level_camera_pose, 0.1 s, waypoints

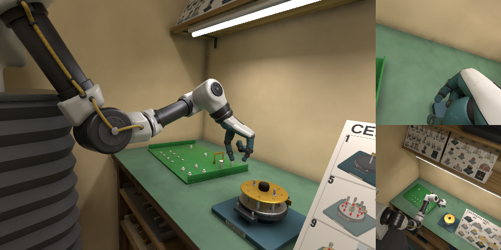R 167 218 630, 0 100 0, 100 0 -2, 11, tips 15 28 124, 15 66 125, 6 43 74, -10 40 66, -21 39 59. Base. Camera 323, 1 19 98, 100 -4 0
R542554408500600500600500498011t500500500i500500500m500500500r500500500l500500500 B500500500

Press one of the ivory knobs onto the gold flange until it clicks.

R537559434501600500600499498014t500498500i500502500m500500499
